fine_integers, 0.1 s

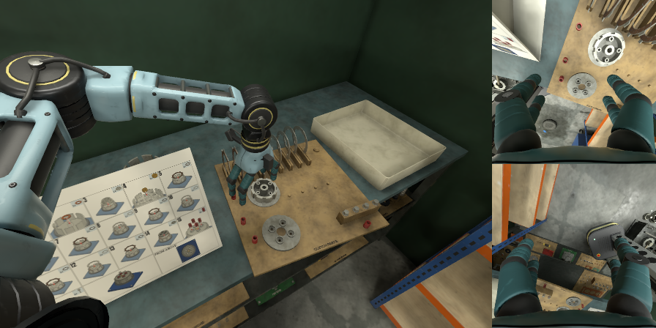R 272 -501 271, -1 0 -100, -95 32 1, 112, tips 19 -66 131, 19 66 131, -19 66 131, -19 -66 131. L 479 135 188, 0 0 -100, 90 -44 0, 94, tips 19 55 131, 19 -55 131, -19 -55 131, -19 55 131. Base. Head 20 46. Camera 128 26 645, 65 24 -72, 34 -94 0
27206,-50105,27065,18242,-25523,-50,11170,1858,-6593,13112,1857,6587,13114,-1857,6578,13118,-1857,-6573,13120,47874,13498,18778,-26654,-16594,37,9384,1864,5520,13101,1857,-5485,13127,-1857,-5480,13137,-1857,5504,13093,0,0,0,3509,8084

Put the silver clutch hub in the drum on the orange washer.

27209,-50097,27069,18238,-25519,-78,11170,1858,-6583,13117,1857,6567,13123,-1857,6567,13123,-1857,-6567,13123,50002,13368,17735,-21278,-23136,61,9356,1864,5487,13075,1857,-5494,13119,-1857,-5484,13131,-1857,5463,13081,-3,-6,3,3515,8084
